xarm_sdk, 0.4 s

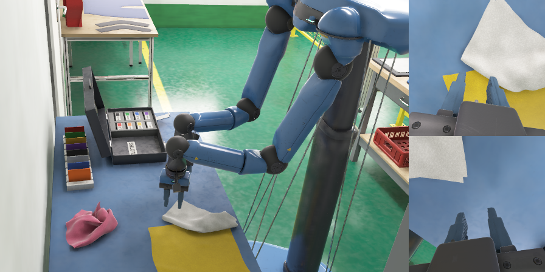R 459 -18 67, -2 2 -100, 86 -52 -3, 35. L 522 156 86, 1 -3 -100, -95 32 -2, 35. Base. Camera 792 1426 1102, -23 -83 -50, -97 23 8
right.set_servo_cartesian([458.5, -18.4, 67.0, -178.5, -0.7, 58.8])
right.set_gripper_position(314)
left.set_servo_cartesian([522.2, 155.5, 86.3, -179.0, -1.8, -108.8])
left.set_gripper_position(320)
base.move(0.0, 0.0, 0.0)

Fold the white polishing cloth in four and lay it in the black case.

right.set_servo_cartesian([470.2, 28.7, 51.7, -177.8, -1.6, 52.5])
left.set_servo_cartesian([543.5, 148.2, 69.8, -180.5, -0.5, -124.9])
base.move(0.0, -0.1, 0.0)
